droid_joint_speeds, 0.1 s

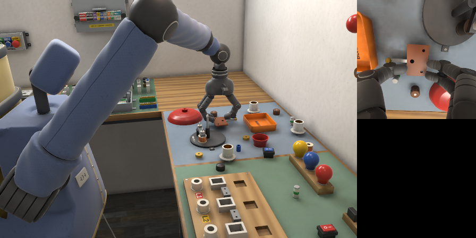R joints 141 -6 -115 92 -57 51 3, 631 256 25, -1 -1 -100, -99 -13 1, 39, tips 0 -31 159, 15 31 161, -15 31 160. Torso joints 247. Base. Camera 509 -975 571, -3 92 -40, 100 1 -4

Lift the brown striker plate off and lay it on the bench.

[-0.06, 0.00, 0.01, 0.04, 0.01, -0.09, 0.04, 0.84, 0.000, 0.000, 0.000, 0.000, 0.000, 0.000, 0.000, 0.000, 0.000, 0.000, 0.000, 0.000, 0.00]
